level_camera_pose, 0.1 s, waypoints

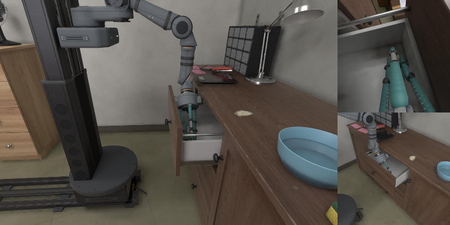R 103 441 652, 5 69 -72, -84 -36 -41, 29. Base. Camera 1090, 0 44 90, 100 -1 0
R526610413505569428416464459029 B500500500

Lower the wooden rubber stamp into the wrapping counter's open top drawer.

R526612413505569428416464459017
